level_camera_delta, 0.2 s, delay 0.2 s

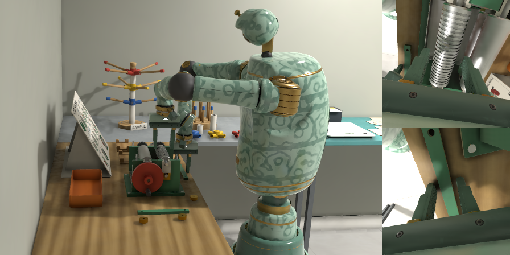R -3 696 2037, -1 100 -1, -98 -1 -18, 32. L -77 547 1873, 0 100 0, -98 0 -18, 50. Base. Camera 708, 1 25 97, 100 -5 0

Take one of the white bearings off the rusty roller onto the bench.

R500500500 L498539508500500501500 B500500500
